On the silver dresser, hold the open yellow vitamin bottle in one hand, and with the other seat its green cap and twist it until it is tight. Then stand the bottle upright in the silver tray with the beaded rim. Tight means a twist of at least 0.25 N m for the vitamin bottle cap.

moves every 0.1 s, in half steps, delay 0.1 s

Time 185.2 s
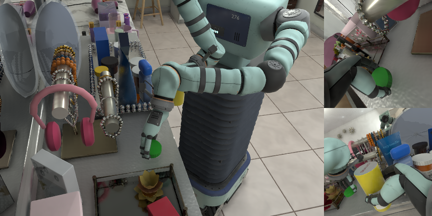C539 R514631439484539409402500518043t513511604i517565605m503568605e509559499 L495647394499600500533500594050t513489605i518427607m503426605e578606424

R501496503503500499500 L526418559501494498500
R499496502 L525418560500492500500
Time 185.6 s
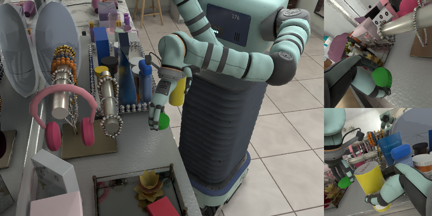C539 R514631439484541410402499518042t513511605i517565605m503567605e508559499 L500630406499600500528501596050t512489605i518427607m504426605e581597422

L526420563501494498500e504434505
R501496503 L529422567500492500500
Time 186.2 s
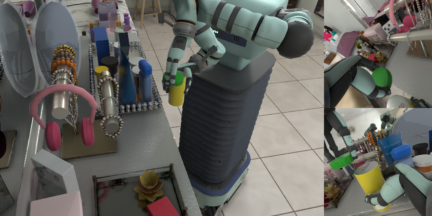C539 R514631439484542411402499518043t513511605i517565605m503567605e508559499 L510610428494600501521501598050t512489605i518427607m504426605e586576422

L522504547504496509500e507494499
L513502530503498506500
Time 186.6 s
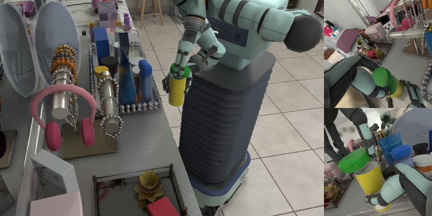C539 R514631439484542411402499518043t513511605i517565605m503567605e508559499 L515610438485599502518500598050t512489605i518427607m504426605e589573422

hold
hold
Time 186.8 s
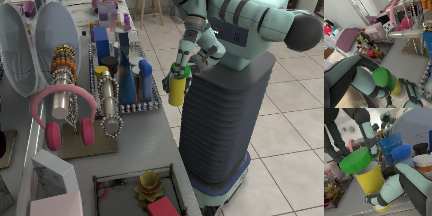C539 R514631439484542411402499518043t513511605i517565605m503567605e508559499 L515611439485599503518500598050t512489605i518427607m504426605e589572422

hold
L496504507500500496500
L492510509500500491500
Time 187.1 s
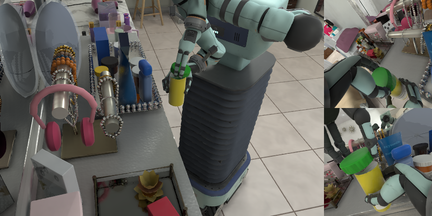C539 R514631439484542411402499518043t513511605i517565605m503567605e508559499 L515611439485599503518500598050t512489605i518427607m504426605e589572422

Rt502536488 L494510506501500494500
L498506503t503467491
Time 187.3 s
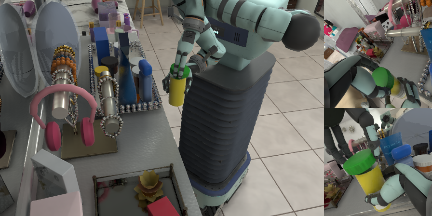C539 R514631439484542411402499518043t513511605i517565605m503567605e508559499 L514612439489599503518499598050t512489605i518427607m504426605e587572423

L501504503
L500502504
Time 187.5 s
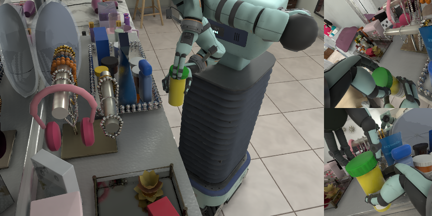C539 R514631439484542411402499518043t513511604i517565605m503568605e508559499 L514613439490599504518498598050t513489605i518427607m504426605e587573423

L494500506
L490500506
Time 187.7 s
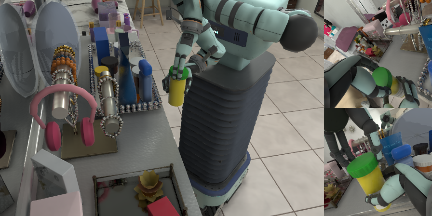C539 R514631439484542411402499518043t513511604i517565605m503568605e508559499 L514614440489599504518498598050t514489605i518427607m504426605e587573423

L491502504500500496500
L496504502498500492500
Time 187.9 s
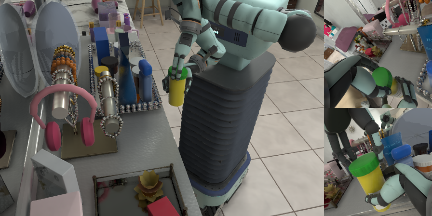C539 R514631439483542411402499518042t513512604i517566605m503568605e508559499 L513614440490599504518498598050t514489605i518427607m503426605e585573423

L498504503497500489500
L497504505497500485500
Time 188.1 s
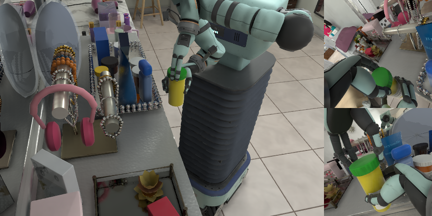C539 R514631439484542411402499518042t513512604i517566605m503568605e508559499 L512615440493600503518498598050t513489605i518427607m503426605e584573424

L500504504497500485500e481482517
L501502503496500486500
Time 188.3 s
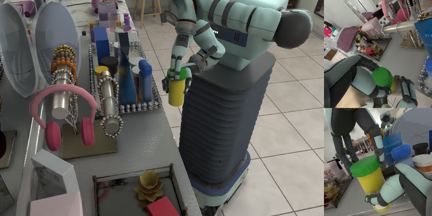C539 R514631439484542411402499518042t513512604i517566605m503568605e508559499 L512616440499600502517498598050t513489605i518427607m503426605e582572426

L502502504498500496500
L505502503500500504500
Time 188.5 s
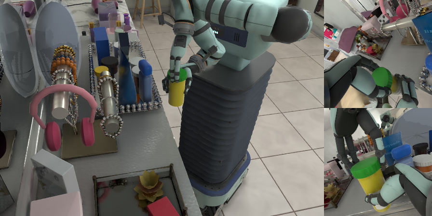C539 R514631439484542411402499518042t513512604i517566605m503568605e508559499 L513616440504600501517498598050t514489605i518427607m503426605e581569427

hold
L501500503501500503500
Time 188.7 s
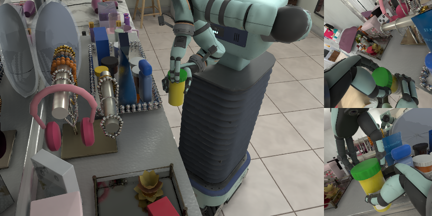C539 R514631439484542411402499518042t513512604i517566605m503568605e508559499 L513617440503600501517499598050t514489605i518427607m503426605e581570427

hold
L500498504
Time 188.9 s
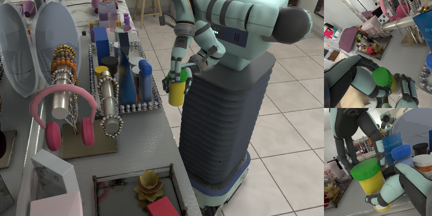C539 R514631439484542411402499518042t513512604i517566605m503568605e508559499 L513617440502600501517499598050t514489605i518427607m503426605e581570427

L501498503500504500500
L502498504500526500500
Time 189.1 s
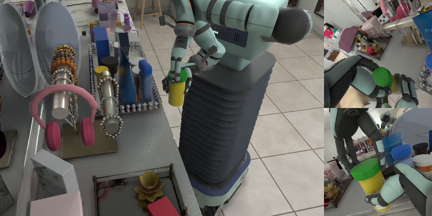C539 R514631439484542411402499518042t513512604i517566605m503568605e508559499 L513617440502600501517499598050t514489605i518427607m503426605e582570427

L502500504500552500500
L502500504502576501500
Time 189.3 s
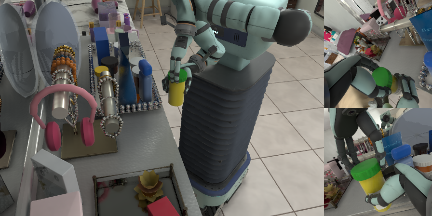C539 R514631439484542411402499518042t513512604i517566605m503568605e508559499 L513617440502600501526499597050t514489605i518427607m503426605e583572425

L505500503503594499500
L506500501502600501500e546618471
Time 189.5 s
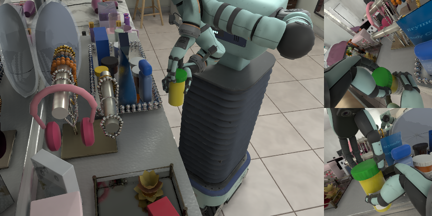C539 R514631439484542411402499518042t513512604i517566605m503568605e508559499 L513617440502600500551499586050t514489605i518427607m503426605e587580421

L503498502503602502500
L503498502503602502500
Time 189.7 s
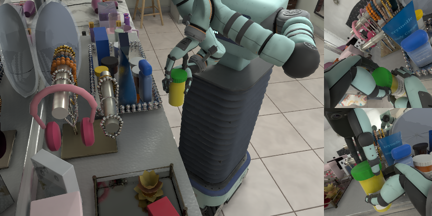C539 R514631439484542411402499518042t513512604i517566605m503568605e508559499 L514617440502600500580498560050t514489605i518427607m503426605e593593417

L503500502502602501500t500467491i498514500e512580502
L502500501502602501500
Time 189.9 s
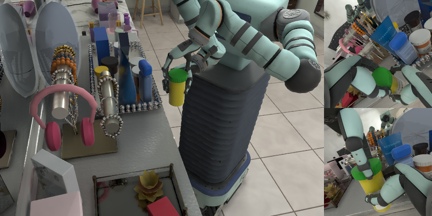C539 R514631439484542411402499518042t513512604i517566605m503568605e508559499 L514617440502600501597498526050t514489605i518427607m503426605e597602416

L500500500502602501500e479544513
L500498500502602501500
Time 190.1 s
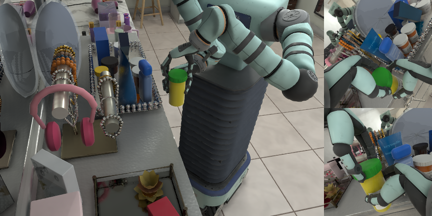C539 R514631439484542411402499518042t513512604i517566605m503568605e508559499 L515617440502600500599498487050t514489605i517427607m503426605e597609417

L502498501503600499500
L499498502503590499500e452494516
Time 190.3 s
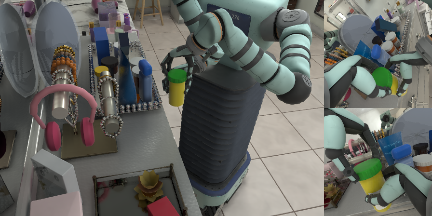C539 R514631439484542411402499518042t513512604i517566605m503568605e508559499 L515617439502600500587499450050t514490605i517427607m503426605e593612418

L499498502502574501500
Rt501536489m501484495 L499498502500544500500
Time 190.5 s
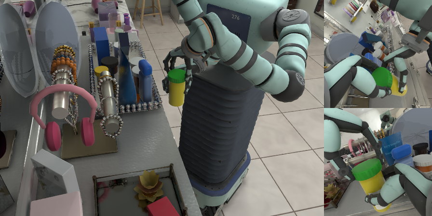C539 R514631439484542411402499518042t513512604i517566605m503568605e508559499 L515617439502600501565499424050t514490605i517427607m503426605e588611420

hold
L500498504500502500500
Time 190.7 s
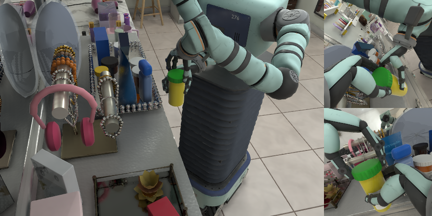C539 R514631439484542411402499518042t513512604i517566605m503568605e508559499 L515617439502600501550500413050t514490605i517427607m503426605e586609421

hold
L500498504t499475494i498511500m501516497
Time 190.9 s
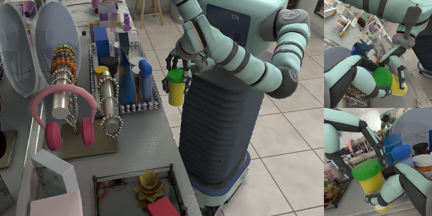C539 R514631439484542411402499518042t513512604i517566605m503568605e508559499 L515617439502600501549500413050t514490605i517427607m503426605e585609421

Lt499491499i499504500m501505499
Lt500501500i500499500m500499500
Lt500501500i500498500m500498500
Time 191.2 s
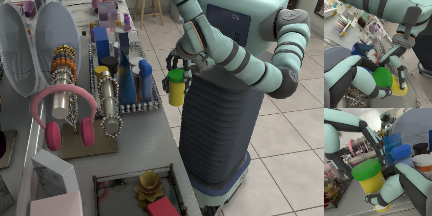C539 R514631439484542411402499518042t513512604i517566605m503567605e508559499 L515617439501600501549500413052t514491604i517427607m503426605e585609421

Lt500501500i500498500m500498500
Lt499501500i500497500m500497500
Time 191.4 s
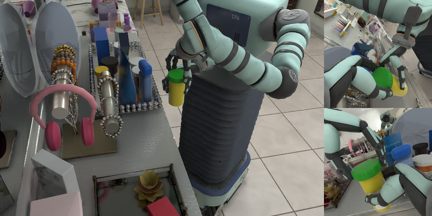C539 R514631439484542411402499518042t513512604i517566605m503567605e508559499 L515617439502600501549500413055t515493605i518425607m503425605e585609421

Lt499505499i500494499m500494500
Lt498511499i500491498
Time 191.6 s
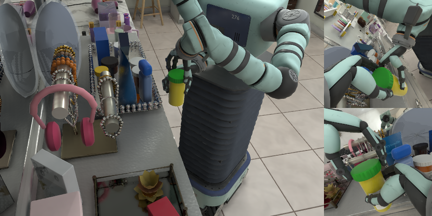C539 R514631439484542411402499518042t513512604i517565605m504567605e508559499 L515617439502600501549500413058t515494604i518423607m503423605e585609421

Li500491498m500498500
Lt498505500
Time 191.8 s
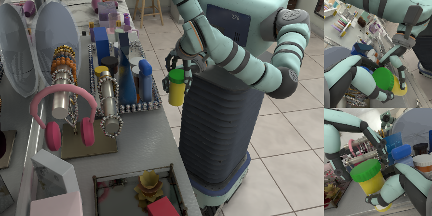C539 R514631439484542411402499518042t512511604i517565605m504567605e508559499 L515617439502600501549500413069t514500604i518418606m503420605e585609421

L501496503500496500500t499500501i500498500
L501496503498474499500t500498501i500501500
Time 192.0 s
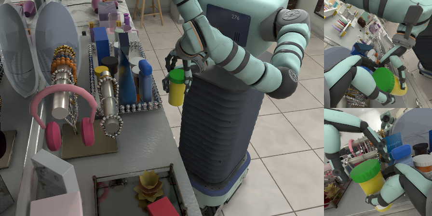C539 R514631439484542411402499518042t511511604i517565605m504567605e508559499 L515617439502600501549500413074t513504604i518414605m503420605e585609421

L500498504498450499500i500503501
L500498504498426499500t500498500i500504500e535518490
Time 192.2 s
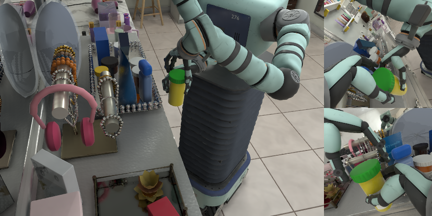C539 R514631439484542411402499518042t511511604i517565605m504567605e508559499 L515617439502600500561499420072t513502605i518415605m503420605e587610420

L500496504498408499500i500504500
L500496504497402501500i500504500e540492486
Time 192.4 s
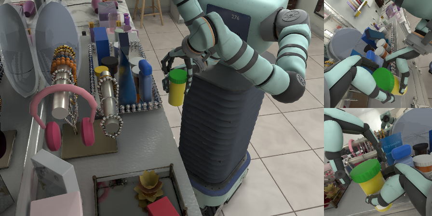C539 R514631439484542411402499518042t511511604i517565605m504567605e508559499 L514617439503600501582498443070t513501605i518418606m503420605e591612419

L498496503497400501500e528480488
L497498505498400499500i500501500
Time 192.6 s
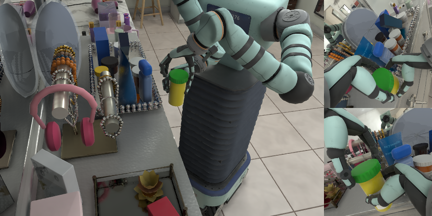C539 R514631439484542411402499518042t511511604i517565605m504567605e508559499 L515617439502600500598498478068t513501605i517420606m503420605e595610417

L495498504498400499500
L496496502497400501500e484432500
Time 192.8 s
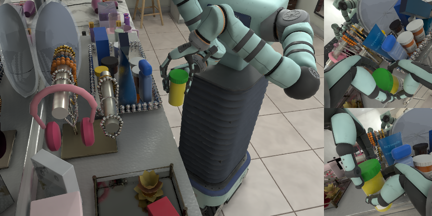C539 R514631439484542411402499518042t511511604i517565605m504567605e508559499 L514618439503600500599497516068t513501605i517421606m503420605e597606416

L498494503499400502500
Rt504537488 L498496503500400500500
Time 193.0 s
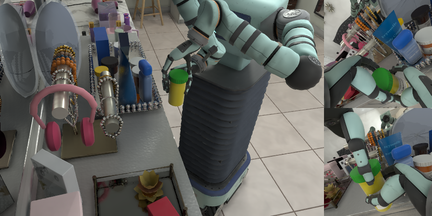C539 R514631439484542411402499518042t511511604i517565605m504567605e508559499 L514618439502600500585498552068t513501605i517421606m503420605e596598416

L497496501498400499500
L497494501497408501500
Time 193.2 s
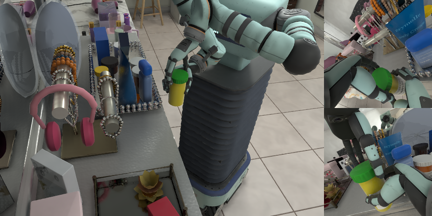C539 R514631439483542411402499518042t511511604i517565605m504567605e508559499 L514618439503600501560498580068t513501605i517421606m503420605e591587418

Re496502500 L499494502497422501500e453426542
L499496502497454501500
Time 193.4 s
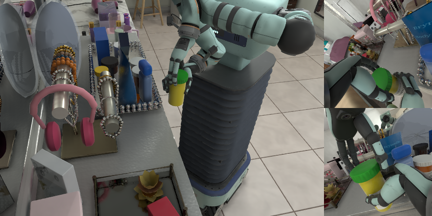C539 R514631439483542411402499518042t511511604i517565605m504567605e508559499 L513617439502600501530499595068t513501604i517421606m503420605e586575423

hold
hold
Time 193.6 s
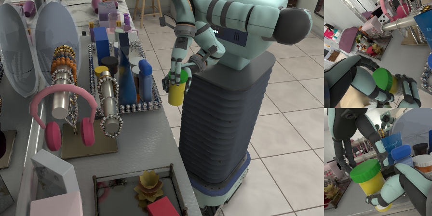C539 R514631439484542411402499518042t511511604i517565605m504567605e508559499 L513617439502600500517500599068t513501604i517421606m503420605e582570426

Rt505537488m500484495 L503496502t500497500i500501500m500502500
Lt500495500i500503500m500505500
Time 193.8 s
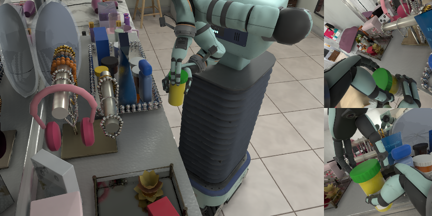C539 R514631439484542411402499518042t511511604i517565605m504567605e508559499 L513617439502600500517500599068t513501605i517421606m503420605e582570426

Lt500495500
Lt500495500i500503500m500505500
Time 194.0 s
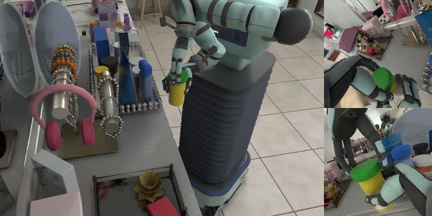C539 R514631439484542411402499518042t513511604i517565605m504567605e508559499 L514617439502600500517500598062t513498605i517422606m503423605e582570426

Lt500495500i500503500m500505500
Lt500495500i500503500m500505500
